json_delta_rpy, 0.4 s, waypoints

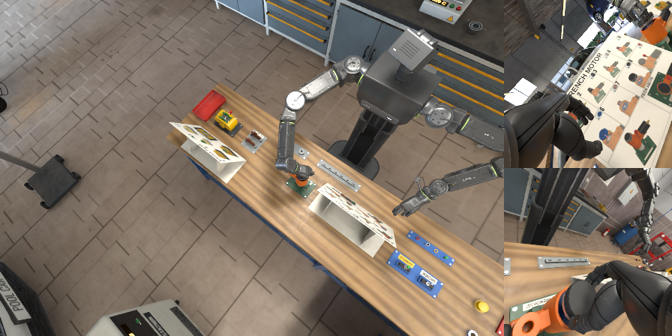R 532 -122 194, 0 0 -100, -61 79 0, 53, tips 13 5 105, 20 71 105, 5 70 105, -9 35 47, -18 35 43. L 415 345 217, 34 0 -94, -87 38 -31, 34, tips 12 -16 104, 20 -62 106, 6 -62 105, -9 -34 55, -18 -33 50. Base. Camera 967 95 1548, -20 -31 -93, -65 75 -12

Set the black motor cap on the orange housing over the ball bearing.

{"right": {"position": {"x": 1.4, "y": 0.8, "z": -3.3}, "rotation": {"roll": -0.1, "pitch": -0.3, "yaw": 0.6}, "grip": 0.47, "thumb": {"thumb_x": 0.9, "thumb_y": 19.1, "thumb_z": -1.4}, "index": {"index_x": -0.9, "index_y": -9.3, "index_z": -0.8}, "middle": {"middle_x": 0.0, "middle_y": -9.4, "middle_z": -1.8}, "ring": {"ring_x": 0.3, "ring_y": -0.3, "ring_z": 0.1}, "little": {"little_x": 0.4, "little_y": 0.1, "little_z": 0.1}}, "left": {"position": {"x": -1.4, "y": -1.3, "z": 0.2}, "rotation": {"roll": 0.1, "pitch": 0.1, "yaw": 0.0}, "thumb": {"thumb_x": -0.1, "thumb_y": 0.1, "thumb_z": 0.0}, "ring": {"ring_x": 0.0, "ring_y": 0.0, "ring_z": -0.1}, "little": {"little_x": 0.3, "little_y": 0.0, "little_z": 0.2}}}
